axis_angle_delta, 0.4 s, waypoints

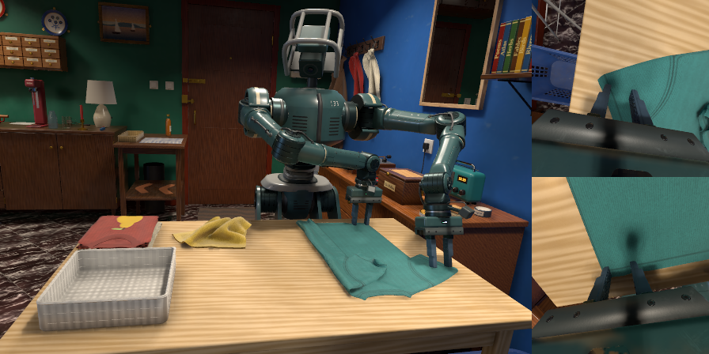R 276 137 815, 0 0 -100, 1 -100 0, 35. L 586 220 817, 33 0 -94, 0 -100 0, 33. Base. Camera 1334 -399 1229, -96 18 -23, 17 98 5

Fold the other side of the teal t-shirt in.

right position: 0.1 -0.6 -0.3; rotation: 0.02 -0.78 -0.63 0.8; gripper: 2.0
left position: 0.0 -0.5 -0.4; rotation: -0.21 0.21 -0.95 0.6; gripper: 2.0
base: 0.0 0.0 0.0
